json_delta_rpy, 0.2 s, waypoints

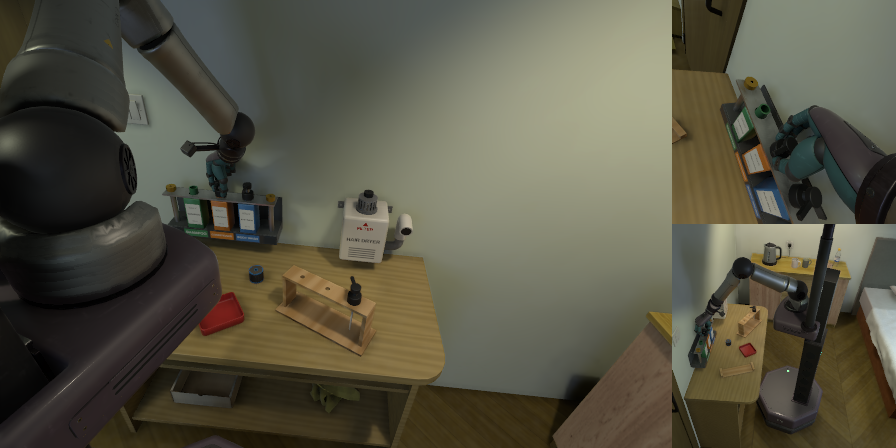R 558 232 205, 2 4 -100, 55 83 4, 23, tips 14 26 124, 24 63 125, 6 64 124, -10 43 56, -22 42 51. Base. Camera -127 -327 676, 79 25 -55, 35 -93 8

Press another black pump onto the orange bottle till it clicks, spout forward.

{"arm": {"position": {"x": -0.3, "y": -0.4, "z": 1.4}, "rotation": {"roll": -0.1, "pitch": -0.1, "yaw": -0.2}, "grip": 0.08, "thumb": {"thumb_x": 2.8, "thumb_y": 20.6, "thumb_z": -6.0}, "index": {"index_x": -1.5, "index_y": -9.5, "index_z": -3.0}, "middle": {"middle_x": -0.1, "middle_y": -9.3, "middle_z": -3.1}, "ring": {"ring_x": -0.1, "ring_y": 0.3, "ring_z": -0.1}, "little": {"little_x": 0.5, "little_y": -0.2, "little_z": 0.3}}, "base": {"forward": 0.0, "left": 0.1, "turn_left": 0.0}}
